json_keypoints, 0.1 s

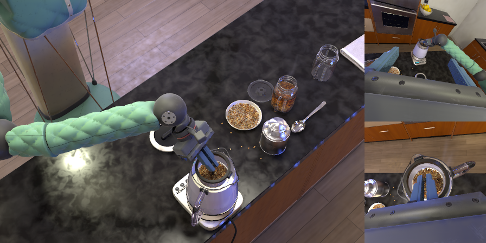R 1024 -19 253, 65 15 -74, 22 -98 0, 7. L 634 241 576, 82 -44 -37, -42 -90 13, 110. Camera 1465 -472 1470, -42 34 -84, 65 76 -2
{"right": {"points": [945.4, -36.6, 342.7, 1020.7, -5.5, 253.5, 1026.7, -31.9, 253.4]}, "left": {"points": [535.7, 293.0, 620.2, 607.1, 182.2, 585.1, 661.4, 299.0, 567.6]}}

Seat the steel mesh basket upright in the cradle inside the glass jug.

{"right": {"points": [944.7, -35.7, 324.1, 1020.7, -8.1, 234.9, 1025.1, -27.6, 234.8]}, "left": {"points": [535.8, 293.2, 620.0, 607.3, 182.3, 584.9, 661.6, 299.2, 567.5]}}
